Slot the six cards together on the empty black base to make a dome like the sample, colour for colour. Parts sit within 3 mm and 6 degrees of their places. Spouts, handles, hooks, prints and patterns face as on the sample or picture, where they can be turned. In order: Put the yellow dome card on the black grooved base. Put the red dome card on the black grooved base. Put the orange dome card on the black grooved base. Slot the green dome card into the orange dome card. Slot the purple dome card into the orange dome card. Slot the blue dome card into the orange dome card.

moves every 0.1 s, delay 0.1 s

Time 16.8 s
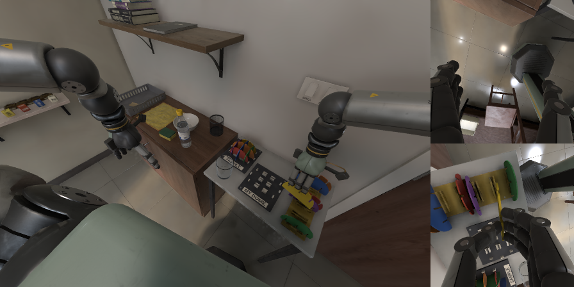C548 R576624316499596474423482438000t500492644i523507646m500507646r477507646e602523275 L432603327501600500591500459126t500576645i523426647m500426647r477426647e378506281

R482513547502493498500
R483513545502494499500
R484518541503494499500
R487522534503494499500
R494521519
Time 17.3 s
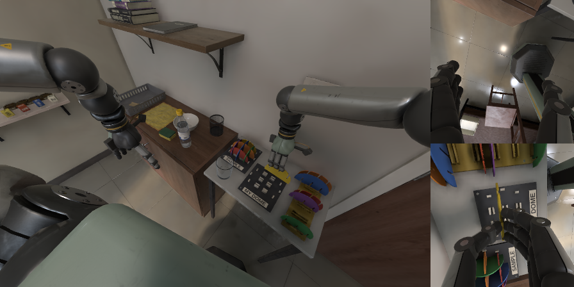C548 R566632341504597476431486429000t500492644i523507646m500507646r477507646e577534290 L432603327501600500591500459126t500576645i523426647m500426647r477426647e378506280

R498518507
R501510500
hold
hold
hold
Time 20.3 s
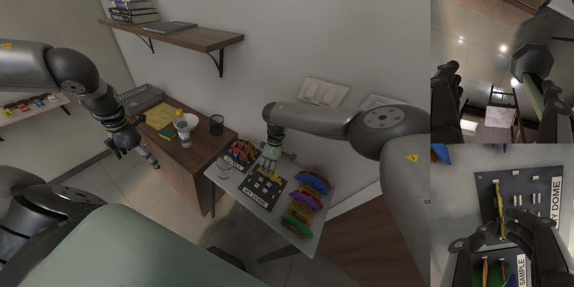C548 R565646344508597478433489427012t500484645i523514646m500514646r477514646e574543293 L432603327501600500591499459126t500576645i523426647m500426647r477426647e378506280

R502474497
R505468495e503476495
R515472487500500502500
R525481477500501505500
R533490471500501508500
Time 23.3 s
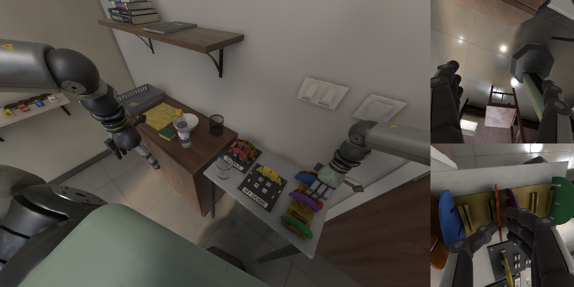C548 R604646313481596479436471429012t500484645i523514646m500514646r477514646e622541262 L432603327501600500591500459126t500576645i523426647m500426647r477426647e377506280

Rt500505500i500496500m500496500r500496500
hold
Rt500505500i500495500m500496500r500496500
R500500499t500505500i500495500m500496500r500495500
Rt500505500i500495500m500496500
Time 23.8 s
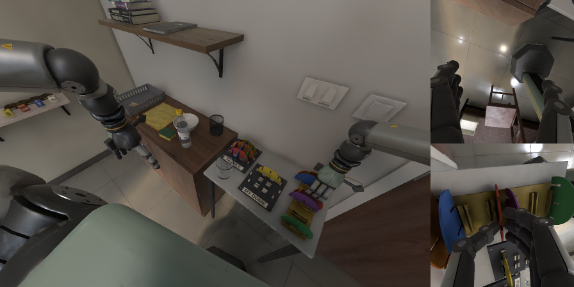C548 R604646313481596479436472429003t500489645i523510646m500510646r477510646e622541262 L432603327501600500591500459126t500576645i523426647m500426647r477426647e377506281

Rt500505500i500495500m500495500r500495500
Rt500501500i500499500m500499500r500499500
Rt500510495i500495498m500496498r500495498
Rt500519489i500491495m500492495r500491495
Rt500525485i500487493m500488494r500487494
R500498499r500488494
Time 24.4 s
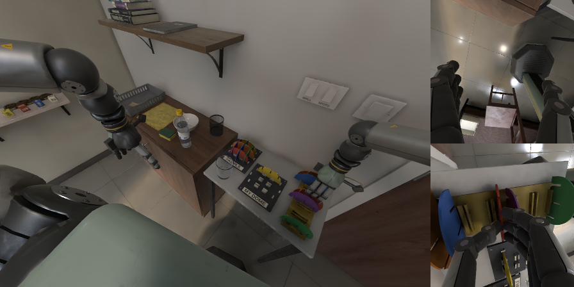C548 R604646313481596479436472429000t500492645i523507646m500507646r477507646e622541262 L432603327501600500591500459126t500576645i523426647m500426647r477426647e377506281

R500490499i500486494m500488495r500487494
R500480499
R498467500
R494457501
R483457503
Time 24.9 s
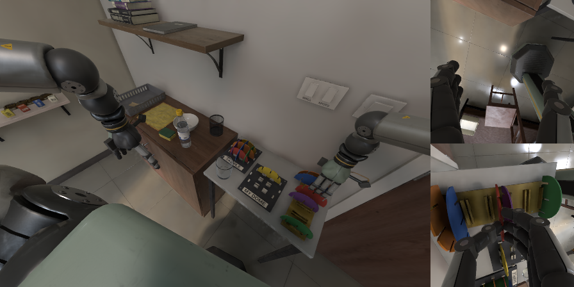C548 R602633314481596480435472429000t500492644i523507647m500507646r477507646e622534260 L432603327501600500591500459126t500576645i523426647m500426647r477426647e377506281

R470463506501500500500
R458477510502500497500
R452493511504500496500e485494515
R450505511504499496500
R450510511504499496500
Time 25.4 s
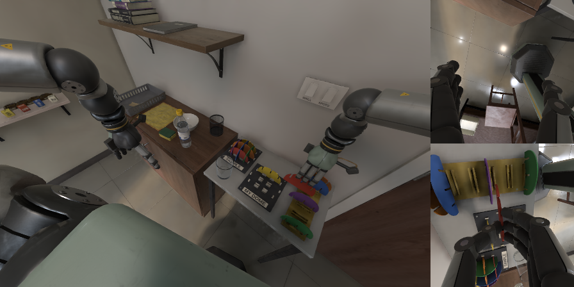C548 R581624320486598484435479427000t500492644i523507647m500507646r477507646e616528265 L432603327501600500591500459126t500576645i523426647m500426647r477426647e378506281

R449512511504499497500
R451513511504500497500
R457517510504500497500
R464522507503499498500
R479521503
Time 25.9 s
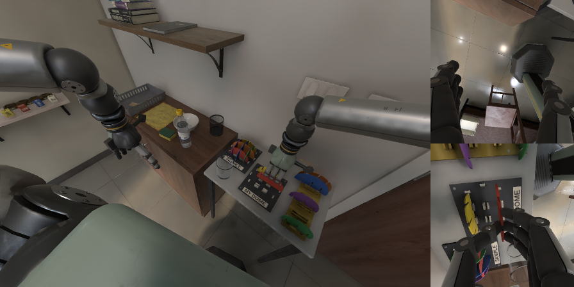C548 R556633326492599490434487426000t500492644i523507647m500507646r477507646e603535278 L432603327501600500591499459126t500576645i523426647m500426647r477426647e378506280

R493517501501500500500
R500509499
hold
hold
hold
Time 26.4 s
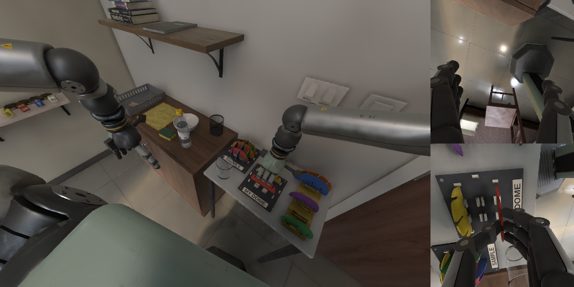C548 R554638326493599490434488426000t500492644i523507647m500507646r477507646e602538280 L432603327501600500591500459126t500576645i523426647m500426647r477426647e378506281

R500505499e499501501
R501510498500500501500e498504502
R501511498
R501510499
R501509499
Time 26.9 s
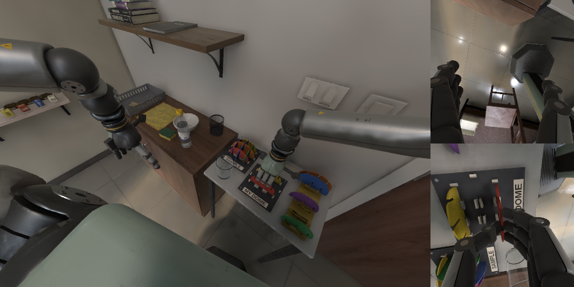C548 R554643326492599490434487426000t500492644i523507647m500507646r477507646e602540281 L432603327501600500591500459126t500576645i523426647m500426647r477426647e378506280

R501509498
R500508498
R500506499
R500503499
hold
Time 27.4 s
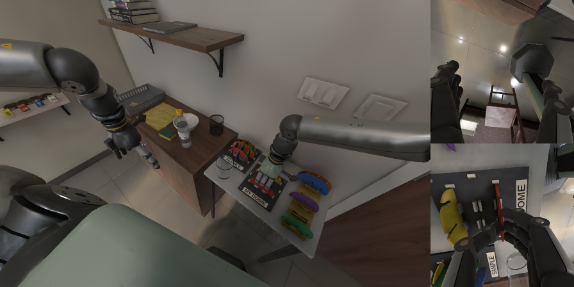C548 R554646326492599490434487426000t500492644i523507647m500507646r477507646e601542281 L432603327501600500591500459126t500576645i523426647m500426647r477426647e378506281

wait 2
Rt500512495i500493497m500494498r500493498
Rt500499500i500499500m500499500r500499500
Ri500501500m500501500r500501500
hold
Rt500500499i500501500m500501500r500501500
Rt500499500i500501500m500501500r500501500
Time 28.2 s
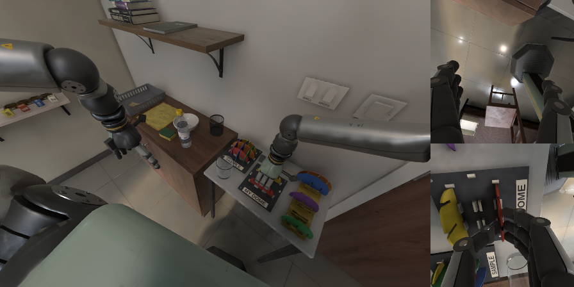C548 R554647326492599490434487426001t500490645i523509647m500508646r477509647e601542281 L432603327501600500591499459126t500576645i523426647m500426647r477426647e378506281

Rt500495500i500505500m500505500r500505500
Rt500494500i500506500m500506500r500506500
Ri500504500m500505500r500504500
Rt500497500m500502500
hold
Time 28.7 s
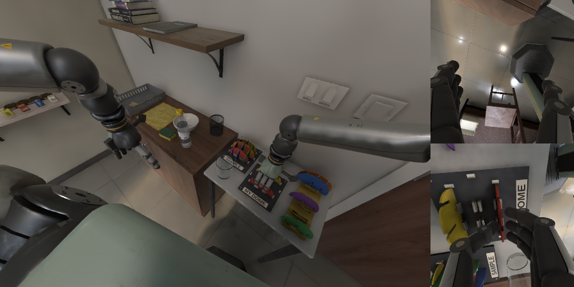C548 R554647326492599490434487426011t500485645i523514647m500514646r477514647e601542281 L432603327501600500591499459126t500576645i523426647m500426647r477426647e378506280

hold
R501494499
R501486499
R502476499
R505467499
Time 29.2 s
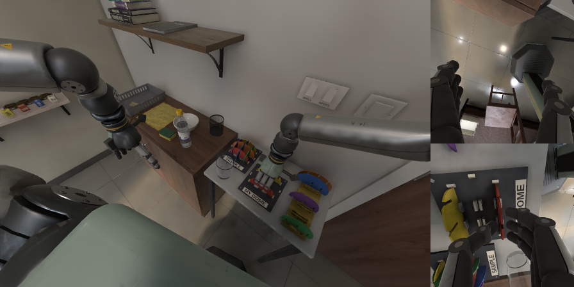C548 R554643326492599490435487425012t500484645i523514647m500514646r477514647e602539280 L432603327501600500591499459126t500576645i523426647m500426647r477426647e378506280

R508469500500504500500
R510480500499509500500
R511492499498514500500
R510496500498517500500
R510498500498518500500
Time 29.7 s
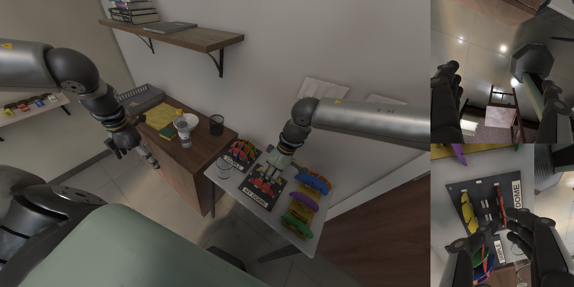C548 R558632327490599490424486437012t500484645i523514647m500514646r477514647e606535277 L432603327501600500591499459126t500576645i523426647m500426647r477426647e378506281

R511498499498518500500
R513498499498518500500e507502495
R514499500498519500500e507502495
R514500500498518500500
R514500499498518500500
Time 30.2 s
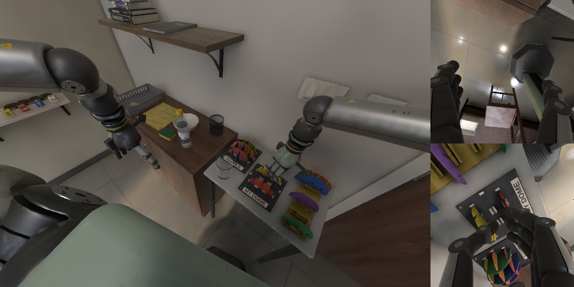C548 R565631327486599490407484468012t500484645i523514647m500514646r477514647e611537273 L432603327501600500591499459126t500576645i523426647m500426647r477426647e378506281

R514499500498518500500e506497494
R514499500499518500500e505495494
R514499500499518500500e506499494
R515499500498518500500
R515499499498518500500
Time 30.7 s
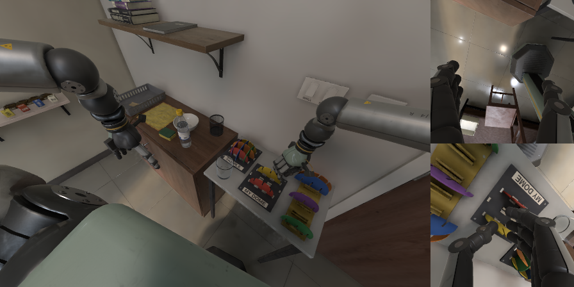C548 R572631328483598492401483502012t500484645i523514647m500514646r477514647e615537270 L432603327501600500591499459126t500576645i523426647m500426647r477426647e378506281

R514500499498518500500
R514500500498518500500
R514500500498518499500
R514500499498517499500
R514499499498518500500
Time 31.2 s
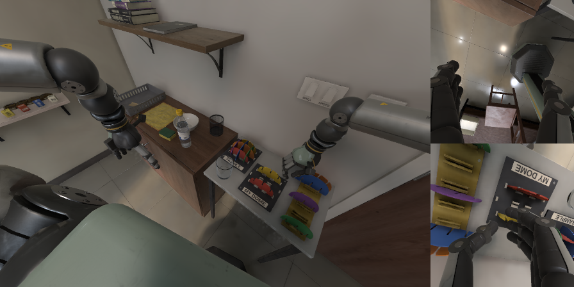C548 R580632328481598494408485536012t500484645i523514647m500514646r477514647e619540266 L432603327501600500591499459126t500576645i523426647m500426647r477426647e377506280

R514499500499518500500
R514499500499518500500
R514500499498518500500
R514499500498518500500
R514499500498518500500e503499496
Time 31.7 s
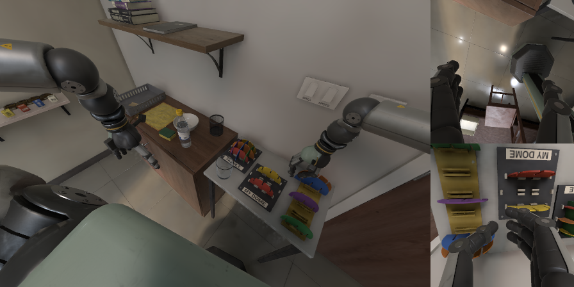C548 R587632329480598497426486566012t500484645i523514647m500514646r477514647e623542262 L432603327501600500591500459126t500576645i523426647m500426647r477426647e377506281

R514499499498518500500e502494496
R514499499498518500500e503495495
R514500499498518500500e503500496
R514499500499518500500e504502495
R514499500499518499500
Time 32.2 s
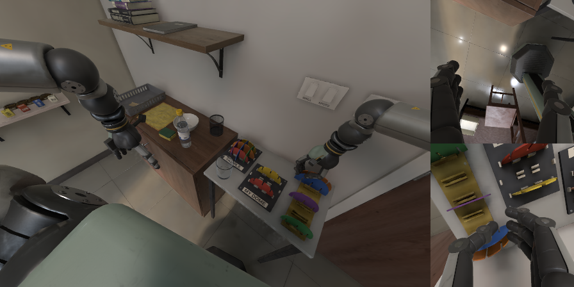C548 R595632329479598501453489588012t500484645i523514647m500514646r477514647e625541259 L432603327501600500591500459126t500576645i523426647m500426647r477426647e377506281

R514500500498518499500
R513500500498518500500
R513499499498518500500
R514499499498518500500
R514499500499518500500
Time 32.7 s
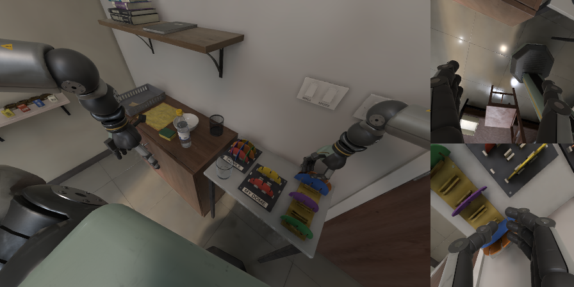C548 R602631330480598504486493599012t500484645i523514647m500514646r477514647e627543256 L432603327501600500591499459126t500576645i523426647m500426647r477426647e377506281

R514500500499518500500
R513500500498518500500
R513499500498518500500
R514499499498518499500e501498498
R514499499498519499500e499493500
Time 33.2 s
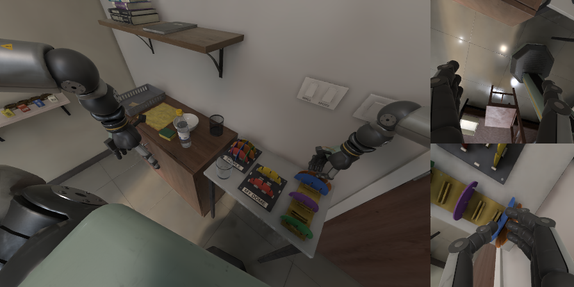C548 R609632331482598507516496599012t500484645i523514647m500514646r477514647e628545254 L432603327501600500591500459126t500576645i523426647m500426647r477426647e377506281

R513499500498518500500e500495499
R513499500498518500500
R513500500498518500500
R511500500499518500500
R510500500499517499500
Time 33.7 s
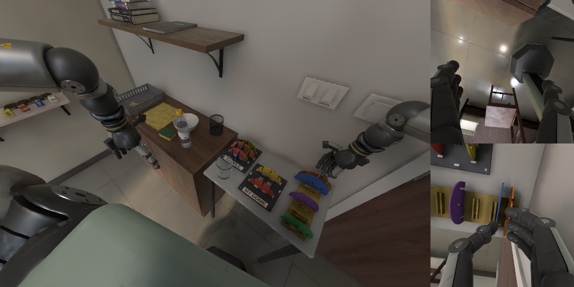C548 R617631331484598509549500587012t500484645i523514647m500514646r477514647e629544253 L432603327501600500591500459126t500576645i523426647m500426647r477426647e377506280

R509502499498515499500
R507506499499511500500
R506511499
R505510499500501500500
R502505499
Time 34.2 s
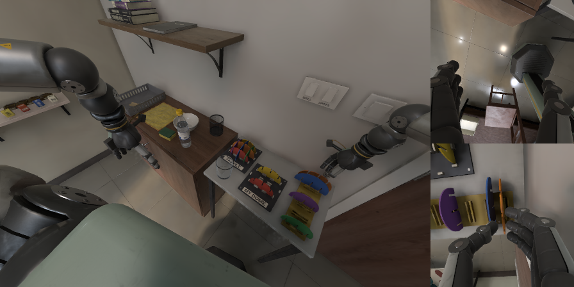C548 R622635331487599510568502573012t500484645i523514647m500514646r477514647e629547253 L432603327501600500591500459126t500576645i523426647m500426647r477426647e377506280

hold
hold
hold
hold
R500503499
R500506500
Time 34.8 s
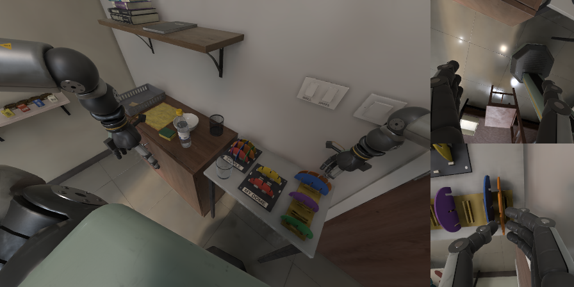C548 R622636331487599510568502573012t500484645i523514647m500514646r477514647e629547253 L432603327501600500591500459126t500576645i523426647m500426647r477426647e377506281

R500508500
R500508499
R501508499e499501503
R502508501
R502507502
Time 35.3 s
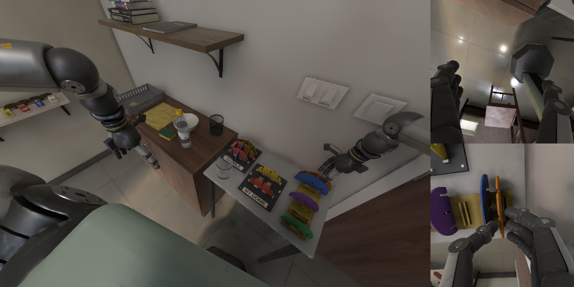C548 R622641332487599510568502573012t500484645i523514647m500514646r477514647e628549254 L432603327501600500591500459126t500576645i523426647m500426647r477426647e377506281

R502507501
R502504501
hold
hold
Rt500501500i500497500m500499500r500498500
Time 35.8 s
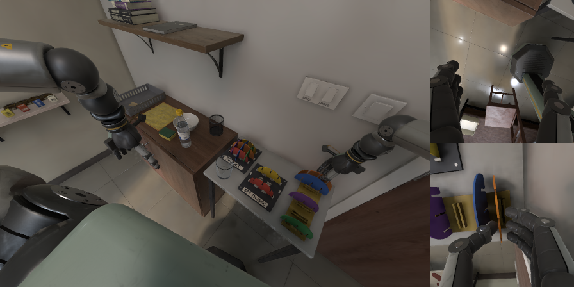C548 R623643333487599510568502573012t500484645i523514647m500514646r477514647e628550255 L432603327501600500591500459126t500576645i523426647m500426647r477426647e377506280

Rt500505500i500494500m500495500r500495500
Rr500495500
Ri500494500m500495500r500495500
Rt500505500i500494500m500495500r500494500
Rt500505500m500495500r500495500
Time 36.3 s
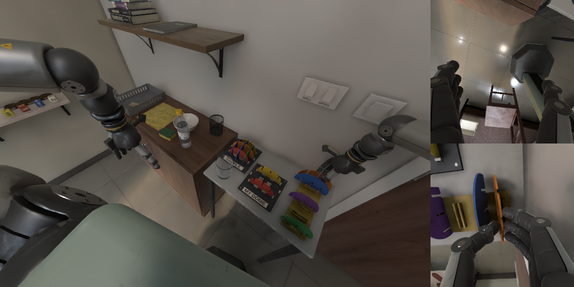C548 R623643333487599510568502573003t500489645i523508647m500509646r477509647e628550255 L432603327501600500591500459126t500576645i523426647m500426647r477426647e377506280

Rt500501500i500498499m500500499r500499500
Rt500509495i500494497m500497498r500495497
Rt500518490i500490495m500492496r500491495
Rt500524486i500486493m500488495r500487493
Rm500489495
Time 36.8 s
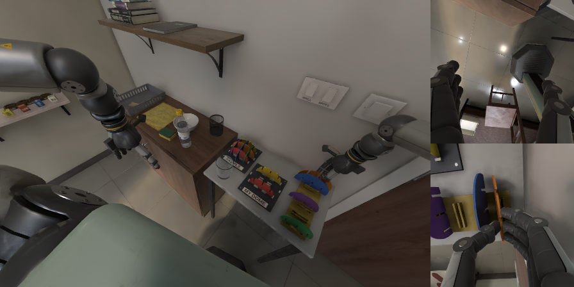C548 R623643333487599510568502573000t500491644i523506647m500507646r477507646e628550255 L432603327501600500591500459126t500576645i523426647m500426647r477426647e377506281

Ri500486493r500487494
hold
hold
R500490499
R500480499
R500466499502500498500
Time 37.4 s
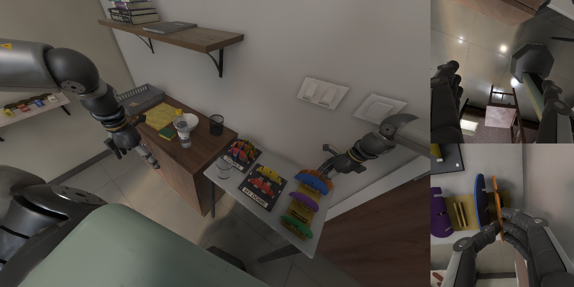C548 R623639333487599510568502573000t500491644i523505647m500506646r477506646e628548255 L432603327501600500591500459126t500576645i523426647m500426647r477426647e377506280

R499457498504500496500
R496452498505500496500
R492457498505498496500e503477488
R492472499503492498500
R492487500501485500500e496488503
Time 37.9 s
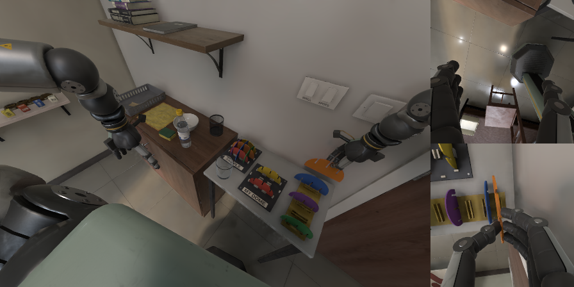C548 R621619333493598517566491575000t500491644i523505647m500506646r477506646e631539249 L432603327501600500591500459126t500576645i523426647m500426647r477426647e377506281

R491498501500482501500e495490505
R490499501501481501500e495492506
R488499499500481501500
R487499498500481500500
R487500499501481500500
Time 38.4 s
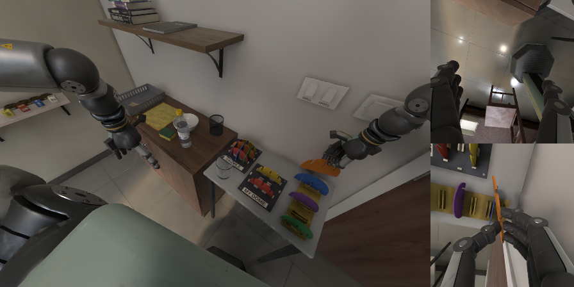C548 R615617333487598514533491594000t500491644i523505647m500506646r477506646e628534251 L432603327501600500591500459126t500576645i523426647m500426647r477426647e377506281

R487500500501482501500
R487500500500482501500
R487501499500481501500
R487500499500481501500
R486500500500482500500e491494511
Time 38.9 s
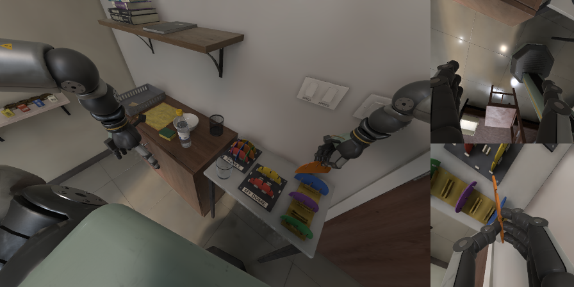C548 R607618334481598509498491600000t500491644i523505647m500506646r477506646e626533254 L432603327501600500591500459126t500576645i523426647m500426647r477426647e377506281

R487500500501482500500
R486500500501481501500
R487500499500482501500
R487500500500482500500
R487500500500482500500
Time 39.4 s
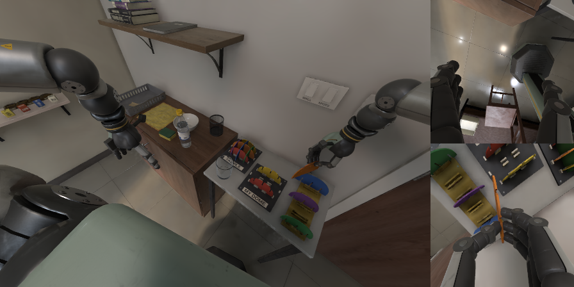C548 R600619334479598502464490593000t500491644i523505647m500506646r477506646e621531260 L432603327501600500591500459126t500576645i523426647m500426647r477426647e377506281

R487500500501481501500
R487500499501481501500
R487499499500481501500
R487499499500482500500e485493513
R487500500500482500500e485493512
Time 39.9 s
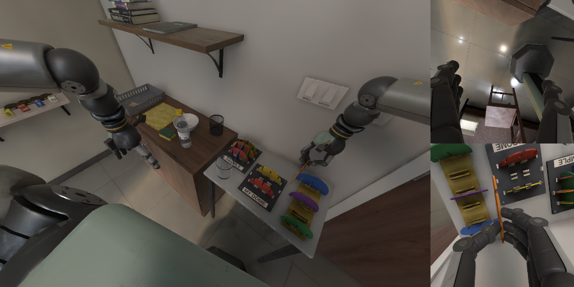C548 R593619334479598495434489574000t500491644i523505647m500506646r477506646e616528265 L432603327501600500591500459126t500576645i523426647m500426647r477426647e377506280

R486500500500481501500e486495512
R486500500501481501500e487498512
R487501499501482500500e488500511
R487500499500482500500
R487500499500482501500
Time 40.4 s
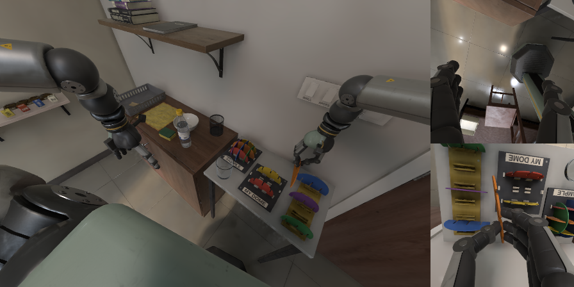C548 R585619335481598489412488547000t500491644i523505647m500506646r477506646e609526271 L432603327501600500591500459126t500576645i523426647m500426647r477426647e377506280

R487500499500481501500
R487500499501481501500
R487500500501482500500i500485492m500491496
R487500499500482500500
R486499499500481501500
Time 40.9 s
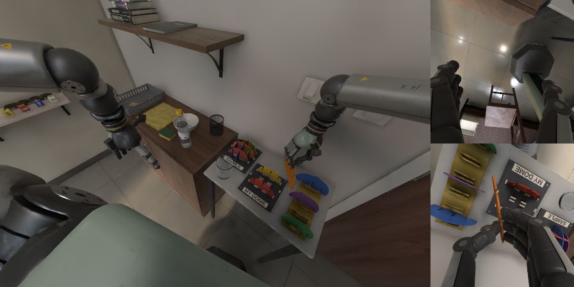C548 R578620335485597484402487517000t500491644i523505647m500506646r477506646e603525275 L432603327501600500591500459126t500576645i523426647m500426647r477426647e377506280

R486499500500481501500
R487500500501481500500
R487500499501482500500
R487500498500482501500
R487500499500482501500e480494507
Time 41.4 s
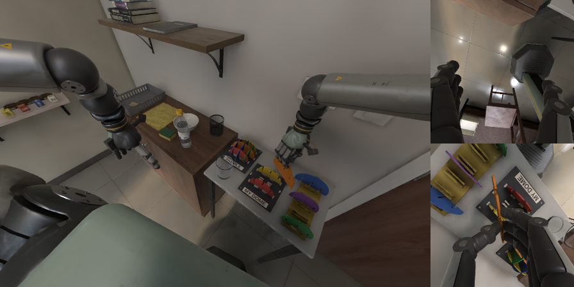C548 R570620335491597479403486478000t500491644i523505646m500506646r477507646e592522281 L432603327501600500591500459126t500576645i523426647m500426647r477426647e378506280

R487500500501482500500e481495507
R488500499501481500500e484499507
R489501499500481501500
R491502499500482501500
R493502499501482501500e491503505
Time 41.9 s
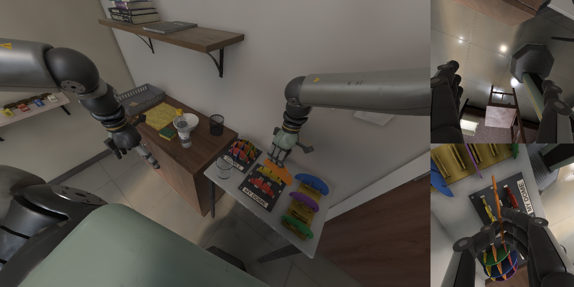C548 R564621336498597478417486445000t500491644i523505646m500506646r477507646e584520283 L432603327501600500591499459126t500576645i523426647m500426647r477426647e378506280

R493504498501482500500e491505506
R492508498500484500500
R489519498500491500500
R488531499
R493529499
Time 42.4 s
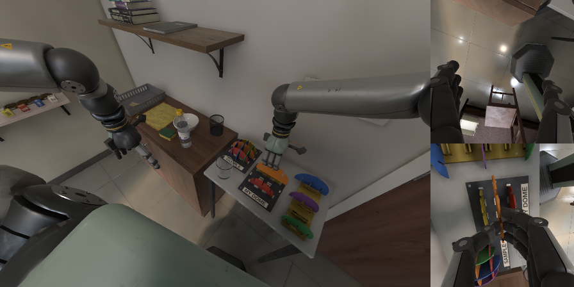C548 R559630336503598478432486428000t500491644i523505646m500506646r477507646e580525287 L432603327501600500591499459126t500576645i523426647m500426647r477426647e378506281

R498521499e502521506
R501510499e504515503
hold
hold
hold
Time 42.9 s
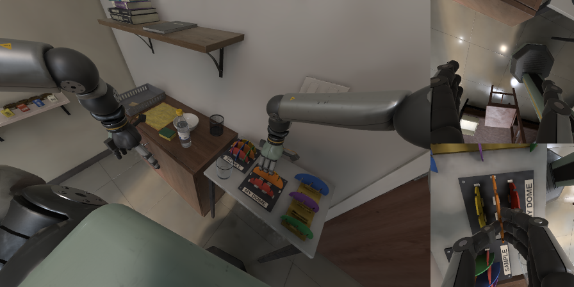C548 R558636336503598479431486429000t500491644i523505646m500506646r477507646e581531288 L432603327501600500591500459126t500576645i523426647m500426647r477426647e378506280

R499504498
R499508498501501501500
R500510498
R501509498
R500509498
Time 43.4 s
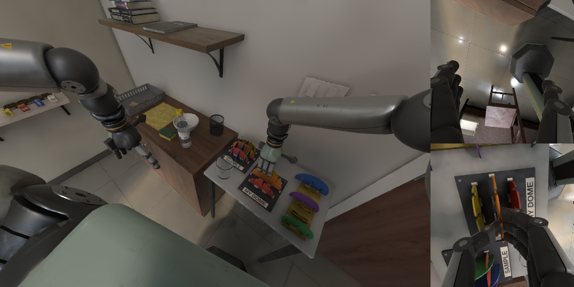C548 R558639336502598479431486429000t500491644i523505646m500506646r477507646e582533289 L432603327501600500591500459126t500576645i523426647m500426647r477426647e378506280

R500508498
R500507499
R500505499
R501503499
hold
